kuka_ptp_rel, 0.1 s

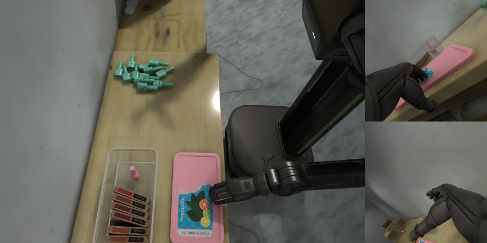R joints 33 46 -29 123 -94 26 -109, 480 -52 356, -11 99 4, 99 11 1, 81, tips 13 -10 103, 18 89 104, 3 90 105, -11 90 102, -24 88 86. L joints -43 33 24 117 25 -20 17, 367 437 7, 43 7 -90, -89 -14 -43, 61, tips 13 -2 105, 17 -77 106, 3 -76 105, -11 -77 102, -23 -77 91. Torso joints 666. Camera 492 632 777, 0 -50 -87, -100 -3 1

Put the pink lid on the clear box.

R: PTP_REL {A1 0.02, A2 -0.02, A3 -0.02, A4 0.00, A5 -0.07, A6 0.01, A7 0.06}
L: PTP_REL {A1 -1.84, A2 -0.35, A3 0.66, A4 0.58, A5 0.22, A6 1.07, A7 -0.08}
L: GRIP(61.5)
